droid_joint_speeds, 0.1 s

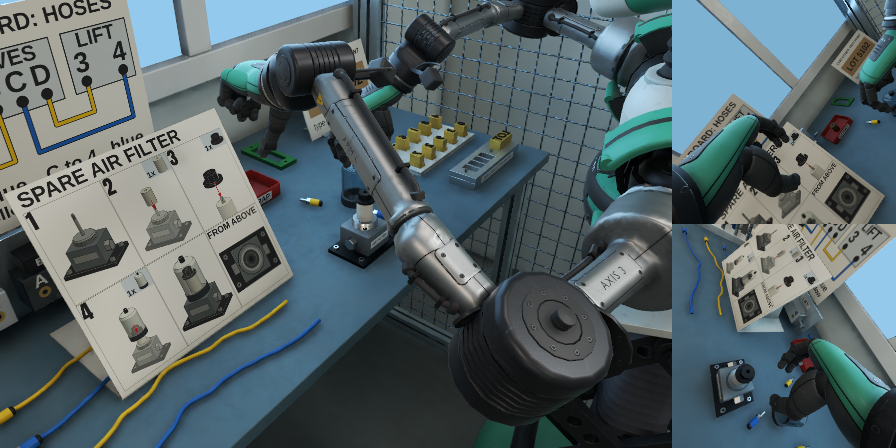R joints 109 35 -91 111 71 -66 51, 495 10 155, 1 0 -100, 86 50 1, 41, tips 14 19 124, 24 74 125, 6 76 125, -10 40 62, -22 40 55. L joints 93 73 -60 110 91 -53 -3, 559 233 291, 41 -13 -90, -70 59 -40, 50, tips 15 -14 125, 23 -79 126, 6 -79 125, -10 -40 66, -21 -39 59. Torso joints 230. Base. Camera 159 839 627, 35 -75 -56, -91 -42 -1

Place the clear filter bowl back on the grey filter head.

[-0.25, 0.33, 0.21, -0.43, 0.96, 0.33, -2.10, 0.48, 0.007, 0.017, 0.002, 0.003, -0.021, 0.002, 0.000, -0.028, -0.001, 0.001, 0.002, 0.010, 0.005, 0.005, 0.014, 0.00, -0.01, 0.00, 0.00, -0.01, 0.00, 0.01, 0.48, 0.000, 0.000, 0.000, 0.000, 0.000, 0.000, 0.000, 0.000, 0.000, 0.000, 0.000, 0.000, 0.000, 0.000, 0.000, 0.000, 0.000, 0.000, 0.00]
